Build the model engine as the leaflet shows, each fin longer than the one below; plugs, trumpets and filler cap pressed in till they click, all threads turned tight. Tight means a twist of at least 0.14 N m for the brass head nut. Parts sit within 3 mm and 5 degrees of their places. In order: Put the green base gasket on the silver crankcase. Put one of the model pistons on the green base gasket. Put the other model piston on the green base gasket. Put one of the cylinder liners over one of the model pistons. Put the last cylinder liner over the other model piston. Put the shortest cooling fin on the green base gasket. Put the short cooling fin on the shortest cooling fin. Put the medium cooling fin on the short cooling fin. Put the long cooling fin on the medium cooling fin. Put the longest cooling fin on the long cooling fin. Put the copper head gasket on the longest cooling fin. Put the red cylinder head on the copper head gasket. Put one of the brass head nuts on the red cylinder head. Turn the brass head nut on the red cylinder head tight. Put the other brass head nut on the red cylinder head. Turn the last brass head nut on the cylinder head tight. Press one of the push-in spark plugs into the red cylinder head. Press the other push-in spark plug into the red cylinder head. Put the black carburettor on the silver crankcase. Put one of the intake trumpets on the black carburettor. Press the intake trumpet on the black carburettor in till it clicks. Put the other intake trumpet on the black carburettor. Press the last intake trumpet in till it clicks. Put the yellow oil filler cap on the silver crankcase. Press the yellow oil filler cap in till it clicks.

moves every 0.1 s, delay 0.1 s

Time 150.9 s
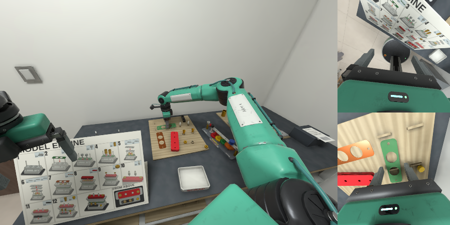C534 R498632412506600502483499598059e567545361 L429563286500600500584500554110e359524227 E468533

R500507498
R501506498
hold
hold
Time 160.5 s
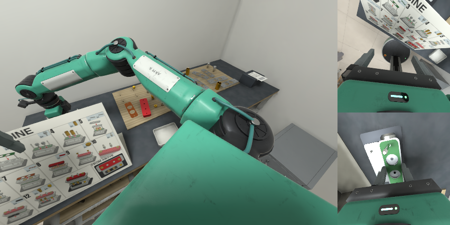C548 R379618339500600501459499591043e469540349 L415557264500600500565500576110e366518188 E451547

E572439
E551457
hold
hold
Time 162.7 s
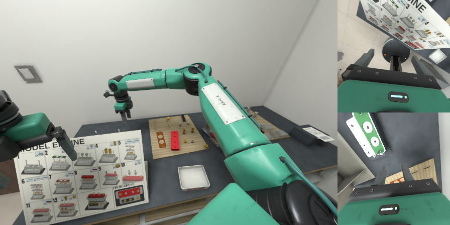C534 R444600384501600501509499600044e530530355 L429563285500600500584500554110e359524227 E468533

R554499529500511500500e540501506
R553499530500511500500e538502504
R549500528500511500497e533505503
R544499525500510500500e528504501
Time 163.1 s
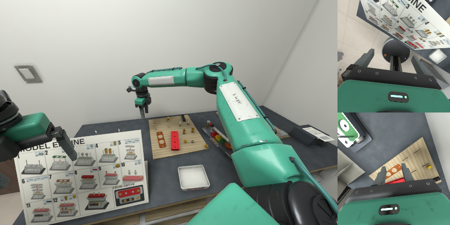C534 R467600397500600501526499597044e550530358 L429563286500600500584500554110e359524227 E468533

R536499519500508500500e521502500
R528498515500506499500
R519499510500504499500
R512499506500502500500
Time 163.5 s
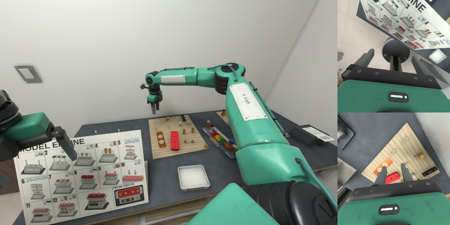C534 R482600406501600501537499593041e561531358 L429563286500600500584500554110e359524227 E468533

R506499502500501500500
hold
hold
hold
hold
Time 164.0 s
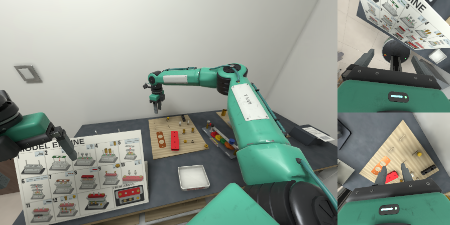C534 R484600407501600501538499593041e563531358 L429563286500600500584500554110e359524227 E468533

hold
R499499498
hold
hold
R500499499
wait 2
B498495498
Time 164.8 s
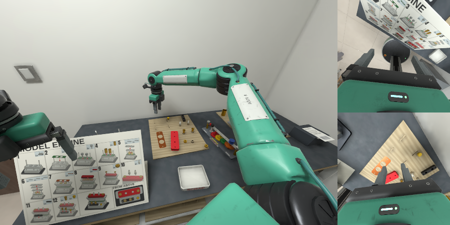C534 R484600407501600501538499593041e563531358 L429563286500600500584500554110e359524227 E468533

B495486495
B491476493
B487467490
B483459487
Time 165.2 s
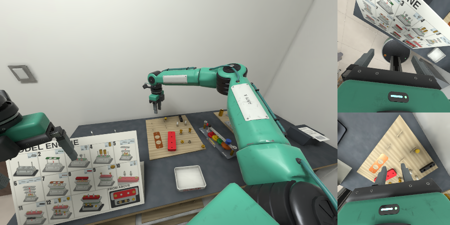C534 R484600407501600501538499593041e565531358 L429563286501600500584499554110e361524227 E468533

B481452484
B479447483
B477442481
B476440480
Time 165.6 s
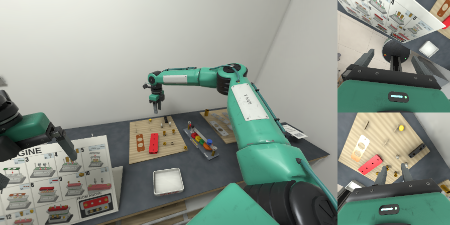C534 R484600407501600501538499593041e564531358 L429563285500600500584499554110e360524227 E468533

B475439480
B475440480
B476442481
B479446483
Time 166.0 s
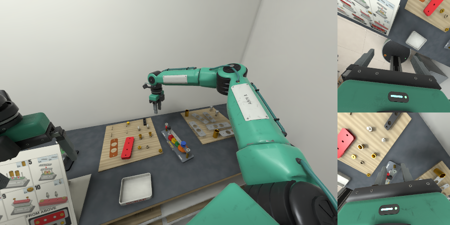C534 R484600407501600501538499593041e563531358 L429563285500600500584500554110e359524226 E468533

B481452484
B483458486
B487466489
B491475492
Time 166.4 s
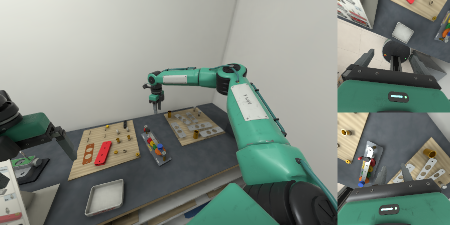C534 R483600407501600500538499593041e562531358 L428563285500600500584500554110e358524226 E468533

B494485495
hold
hold
hold
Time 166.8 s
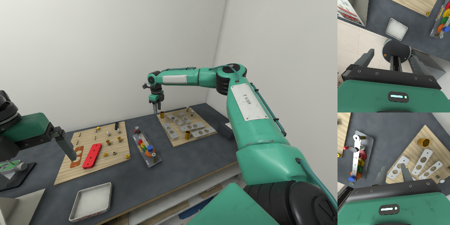C534 R483600407500600500538499593041e561531358 L428563285500600500584500554110e358524226 E468533

hold
hold
hold
hold
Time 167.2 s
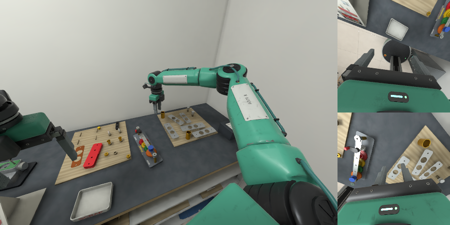C534 R484600407501600501538499593041e563531358 L429563286500600500584500554110e359524227 E468533

hold
R506499502500501500500
R515499507500503500500
R525499514500505500500
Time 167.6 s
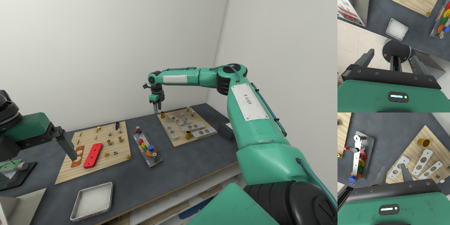C534 R485600408501600501538499592041e564531358 L429563286500600500584500554110e359524227 E468533

R534499519500507500500e515504499
R544499524500509500500e519504498
R550499529500511500500e521507497
R554500531500511500500e519509498
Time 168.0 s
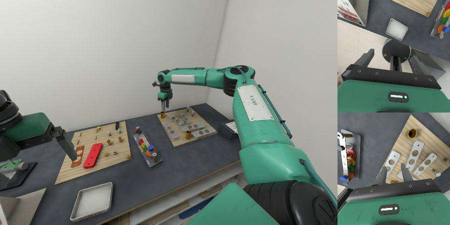C534 R499600416501600500548499588041e572533357 L429563286500600500584500554110e359524227 E468533

R555501531500512500500e516508498
R554502531501513500500e512508499
R554504531501513500500e508509500
R553508530500511499500
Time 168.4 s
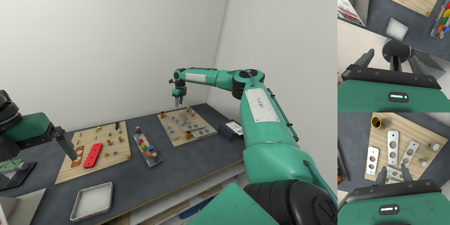C534 R523601431500600500564500577041e580536356 L429563286500600500584500554110e359524227 E468533

R552513529500510499500
R546519526501509500500
R539522522501509500500
R525525513501506500500e490517507
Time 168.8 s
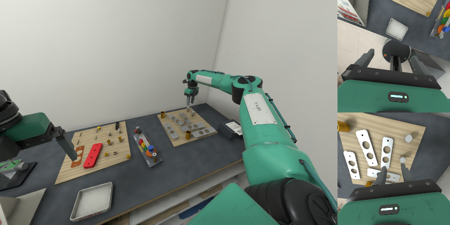C534 R546607444500600500575500566041e581543357 L428563286500600500584500554110e359524227 E468533

R512526506e490513506
R504519501e493511505
R500512499
R500506498
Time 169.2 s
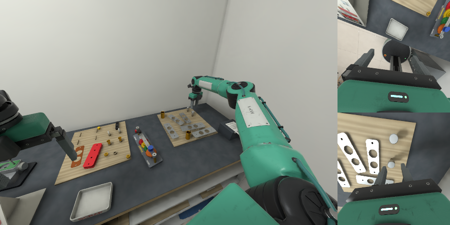C534 R553618448500600500578500562041e579549359 L428563285500600500584500554110e359524226 E468533

hold
hold
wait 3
R499497498
hold
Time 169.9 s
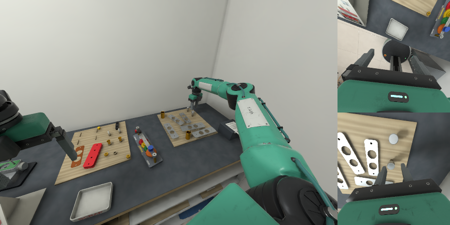C534 R553620448500600500578500562041e580550359 L428563286500600500584500554110e359524227 E468533

hold
hold
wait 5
R498502495500500499500
R497507492499500499500
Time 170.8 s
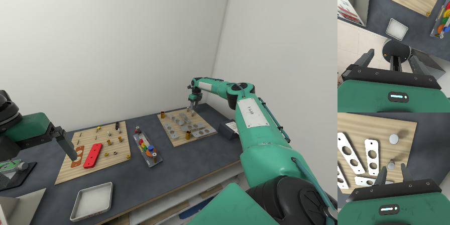C534 R553619448500600500578500562041e580550359 L428563286500600500584500554110e359524227 E468533

R497509492
R498510494
R499510496
R499509498
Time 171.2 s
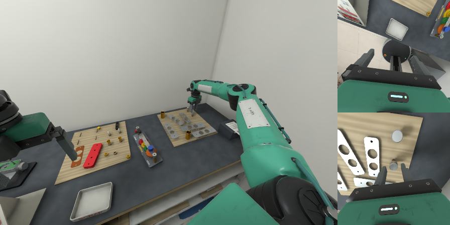C534 R552624446501600500578500562041e581551358 L428563286500600500584500554110e359524227 E468533

R500508499
R500506499
R500503498
hold
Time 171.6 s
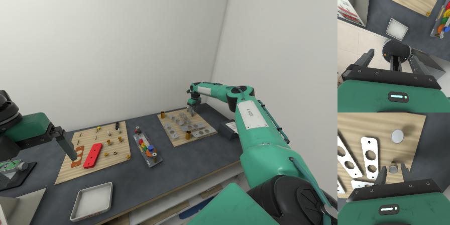C534 R552628446501600499578500562041e581553359 L428563286500600500584500554110e359524227 E468533

hold
R499498498500500499460
hold
R500498499500500500500
hold
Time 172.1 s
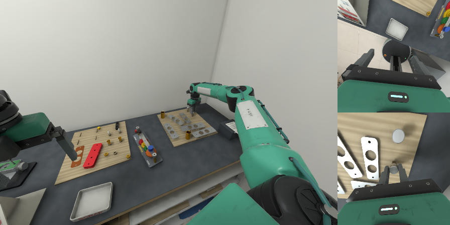C534 R552628446502600499578499562025e581553359 L428563286500600500584500554110e359524227 E468533

hold
hold
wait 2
R500493498
R500488498
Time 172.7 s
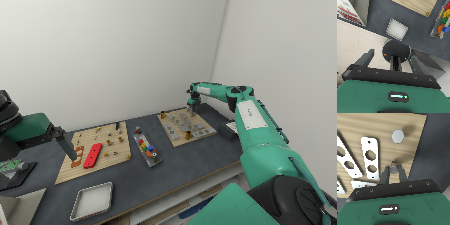C534 R552628446501600499578500562024e580553359 L428563286500600500584500554110e359524227 E468533

R500484498
R500482498
R500475499e496489499
R500468498
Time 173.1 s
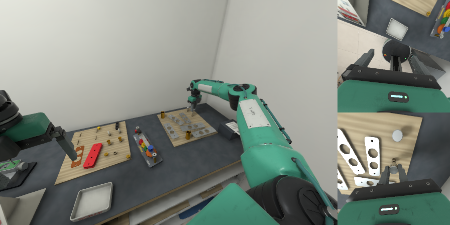C534 R552621446501600499578499562024e582551358 L428563285500600500584500554110e359524227 E468533

R500457496500499500500
R502450494500498500500
R505449490500497500500
R507456486500495500500
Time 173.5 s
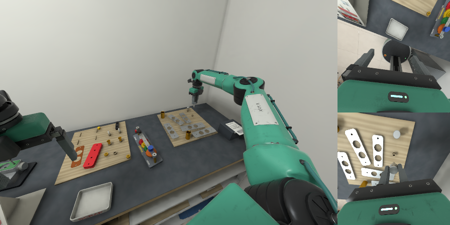C534 R553602445501600500577499564024e584543357 L428563285500600500584500554110e359524227 E468533

R509470481500492500500
R511484478500490500500
R510494482499492500500
R506497488499495500500
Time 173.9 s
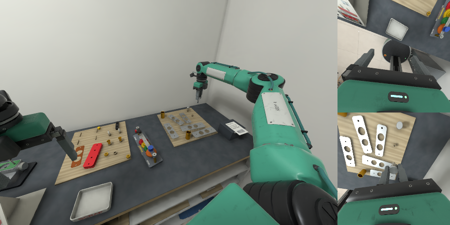C534 R557592437501600500569499572024e594538352 L428563286500600500584500554110e359524227 E468533

R502498493500497500500
hold
hold
hold
hold
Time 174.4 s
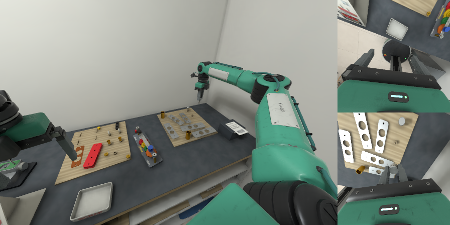C534 R558591435501600500566500575024e598539350 L428563286500600500584500554110e359524227 E468533

hold
R501499499
hold
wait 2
B500501502
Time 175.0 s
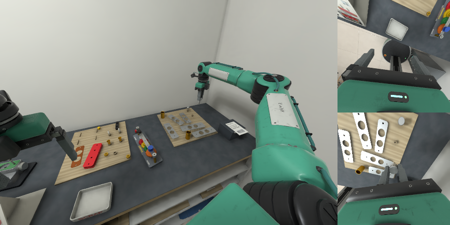C534 R559592435501600500566500575024e598539350 L428563286500600500584500554110e359524227 E468533

B500503508
B501506517
B501510526
B501514535
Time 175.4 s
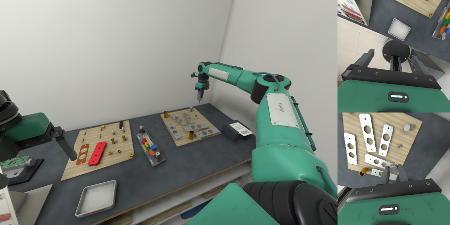C534 R558592435501600499566500575024e599539349 L428563285500600500584500554110e359524228 E468533

B501518544
B502520551
B502523558
B501525564
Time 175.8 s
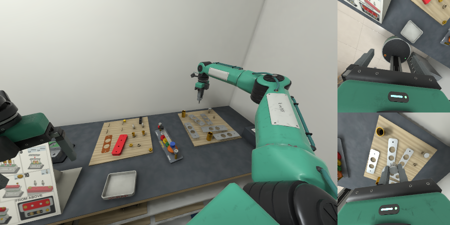C534 R558591435501600500566500575024e602539348 L428563285500600500584500554110e360524230 E468533

B501527568
B501529573
B501530576
B501531579
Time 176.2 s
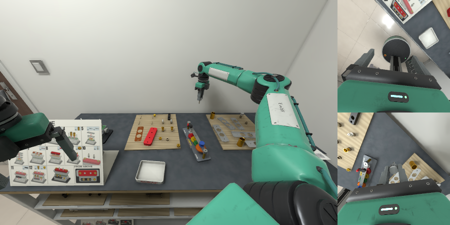C534 R559592435501600499566500575024e603539347 L428563285500600500584500554110e361524231 E468533

B501531580
B501531579
B502531579
B502530577
